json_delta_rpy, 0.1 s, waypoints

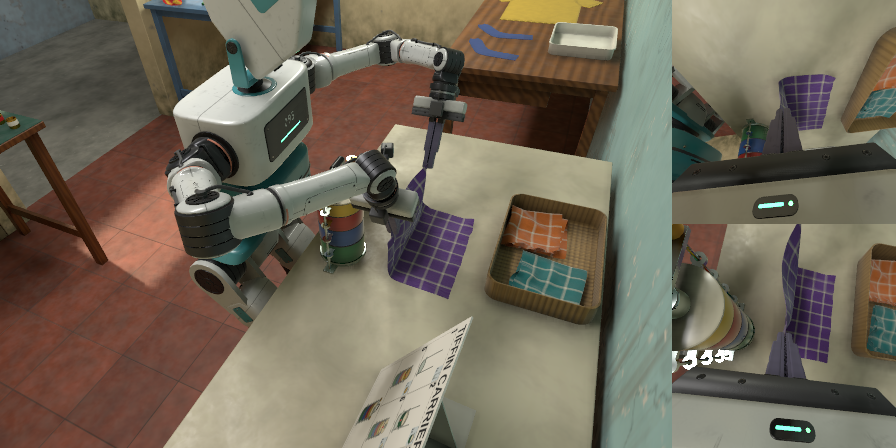R 433 -86 143, 1 45 -89, 100 -2 0, 2. L 441 185 140, -1 -50 -87, 100 -3 1, 2. Base. Camera 661 -837 855, -33 67 -66, 92 39 -6

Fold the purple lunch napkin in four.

{"right": {"position": {"x": 3.5, "y": -0.9, "z": -2.0}, "rotation": {"roll": 0.9, "pitch": 0.2, "yaw": -0.2}, "grip": 0.00}, "left": {"position": {"x": 4.2, "y": -0.3, "z": -1.5}, "rotation": {"roll": -0.2, "pitch": -0.1, "yaw": -0.1}, "grip": 0.00}}
